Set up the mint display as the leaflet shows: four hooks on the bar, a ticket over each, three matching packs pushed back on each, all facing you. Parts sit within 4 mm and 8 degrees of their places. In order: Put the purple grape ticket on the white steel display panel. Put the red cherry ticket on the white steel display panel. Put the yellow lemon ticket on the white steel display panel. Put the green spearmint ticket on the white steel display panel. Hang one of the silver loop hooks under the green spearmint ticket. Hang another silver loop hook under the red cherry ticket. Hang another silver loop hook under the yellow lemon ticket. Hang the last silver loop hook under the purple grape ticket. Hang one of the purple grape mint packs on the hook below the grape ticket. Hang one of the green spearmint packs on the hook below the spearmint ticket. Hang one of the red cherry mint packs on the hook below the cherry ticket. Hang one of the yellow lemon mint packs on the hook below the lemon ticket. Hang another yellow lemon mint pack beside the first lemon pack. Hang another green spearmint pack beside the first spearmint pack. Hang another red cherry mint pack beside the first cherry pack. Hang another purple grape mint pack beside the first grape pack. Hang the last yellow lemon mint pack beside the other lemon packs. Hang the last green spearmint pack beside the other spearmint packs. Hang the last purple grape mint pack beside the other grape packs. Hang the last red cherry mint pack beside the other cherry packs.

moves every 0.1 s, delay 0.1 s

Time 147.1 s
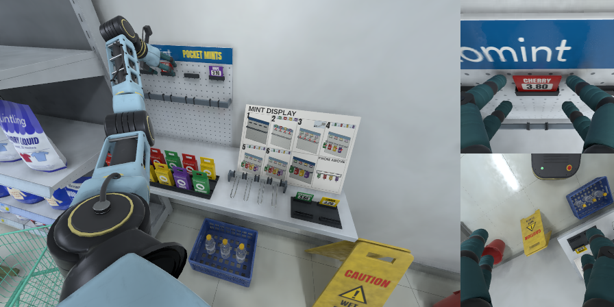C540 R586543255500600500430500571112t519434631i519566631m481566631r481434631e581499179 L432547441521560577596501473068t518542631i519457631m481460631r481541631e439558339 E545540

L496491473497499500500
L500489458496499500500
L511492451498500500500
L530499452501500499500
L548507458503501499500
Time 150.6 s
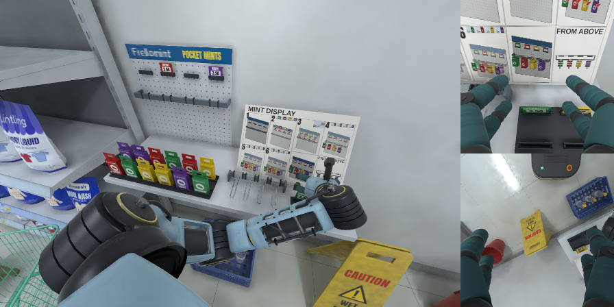C540 R586544255500600500430500571112t519434631i519566631m481566631r481434631e580499179 L571613339520559578597501474067t518541631i519458631m481459631r481541631e492614294 E545540

L538534470494501501500e525490482
L530526476e520490490
L517516486e511493497
L507507494498501499500
hold
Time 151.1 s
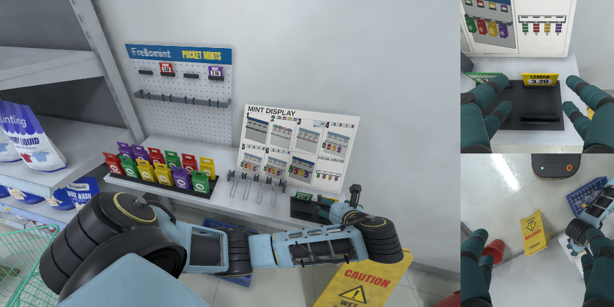C540 R586544255500600500430500571112t519434631i519566631m481566631r481434631e580499179 L584624329520563575597501474067t518541631i519458631m481459631r481541631e500610289 E545540

hold
hold
hold
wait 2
L497500502
hold
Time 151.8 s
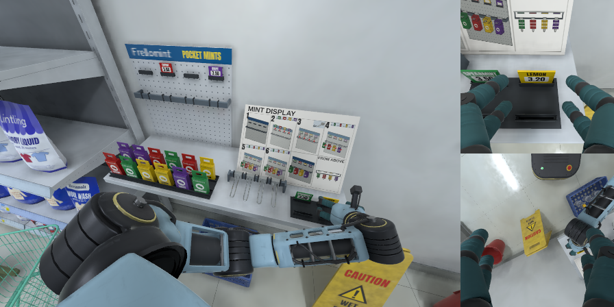C540 R586544255500600500430500571112t519434631i519566631m481566631r481434631e580499179 L585625329520564574596500473067t518541631i519458631m481459631r481541631e500611289 E545540

hold
hold
hold
L500505506
L502511511
L503516516
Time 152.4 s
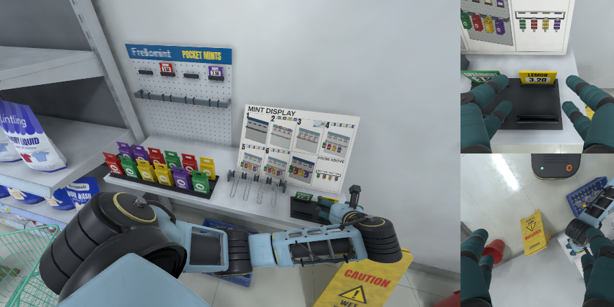C540 R586544255500600500430500571112t519434631i519566631m481566631r481434631e580499179 L584626330520564574596500473067t518541631i519458631m481459631r481541631e499611290 E545540

L503517515
L502512511
hold
hold
L499500500
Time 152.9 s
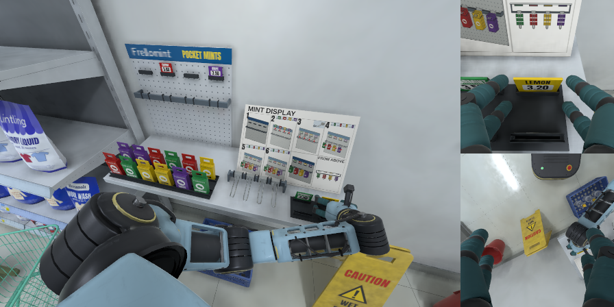C540 R586544255500600500430500571112t519434631i519566631m481566631r481434631e580499179 L586631335520564574596500474067t518541631i519458631m481459631r481541631e499610291 E545540

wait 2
Lt500490500i500510500m500505500r500495500
hold
Lt500496500i500504500m500505500r500495500
Lt500500499i500501500m500505500r500495500
Lm500505500r500495500
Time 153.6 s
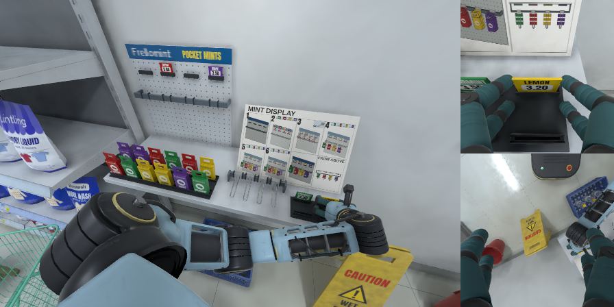C540 R586544255500600500430500571112t519434631i519566631m481566631r481434631e580499179 L586631335520564574596500473054t518535631i519464631m481464631r481536631e499610291 E545540

Lt500497499i500505499
Lt500490499i500515498m500513498r500487498
Lt500484497i500524494m500521495r500479495
L499493500t500483497i500525494m500521495r500479495
L499483500i500524494m500513496r500487496
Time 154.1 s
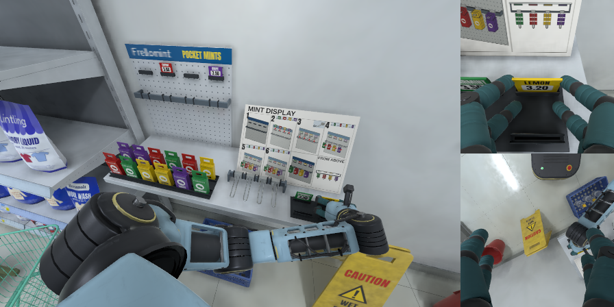C540 R586544255500600500430500571112t519434631i519566631m481566631r481434631e580499179 L586631335520564574596500473050t518533631i519466631m481480629r481520629e499610291 E545540

L496468501t500488498i500518496m500499500r500500501
L491454503501500500500t500491499i500514498m500491503r500508503
L479448508503500499500t500493500i500511499m500488504r500512504e496498513
L465450515506500499500t500494500i500509499m500490503r500511502e484504519
L453455520508499498500t500495499i500508499m500492501r500509501e474509522
